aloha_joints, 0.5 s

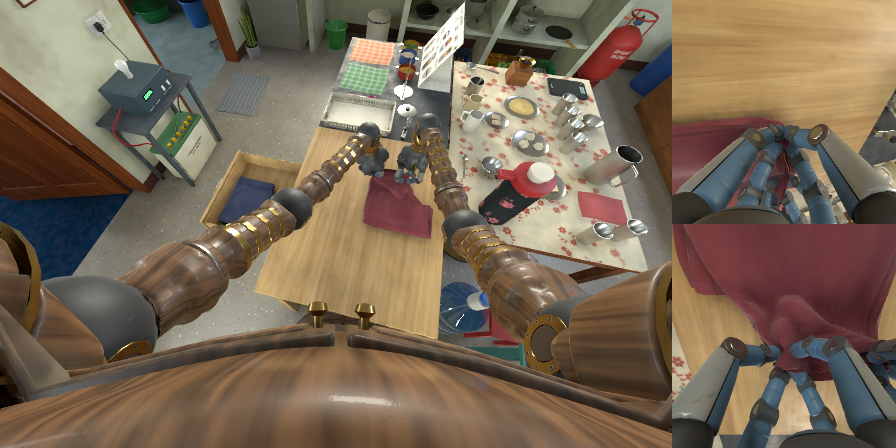R joints 20 37 -31 58 19 -92 -27, 778 -289 177, -3 0 -100, 83 55 -2, 20, tips 0 -21 176, 27 0 176, 4 19 176, 5 -1 177. L joints -17 43 -24 43 21 -68 -114, 805 -147 180, 20 -22 -96, 83 56 5, 7, tips 0 11 179, 9 1 181, -1 -16 179, -13 -1 180. Torso joints 538. Base. Camera 100 0 1077, 44 2 -90, 4 -100 0
[-0.293, 0.759, -0.420, 0.758, 0.360, -1.180, -1.992, 0.03, 0.000, 0.011, 0.179, 0.009, 0.001, 0.181, -0.001, -0.016, 0.179, -0.013, -0.001, 0.180, 0.341, 0.652, -0.541, 1.006, 0.324, -1.609, -0.473, 0.10, 0.000, -0.021, 0.176, 0.027, 0.000, 0.176, 0.004, 0.019, 0.176, 0.005, -0.001, 0.177, 0.538, 0.000, 0.000, 0.000]

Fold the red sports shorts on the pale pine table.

[-0.293, 0.760, -0.420, 0.755, 0.361, -1.181, -1.993, 0.00, 0.000, -0.011, 0.165, -0.024, 0.000, 0.156, 0.000, 0.015, 0.159, 0.018, 0.000, 0.157, 0.339, 0.655, -0.541, 0.999, 0.324, -1.610, -0.473, 0.03, 0.000, -0.008, 0.169, 0.004, 0.000, 0.163, 0.000, -0.003, 0.163, 0.029, 0.000, 0.160, 0.538, 0.000, 0.000, 0.000]
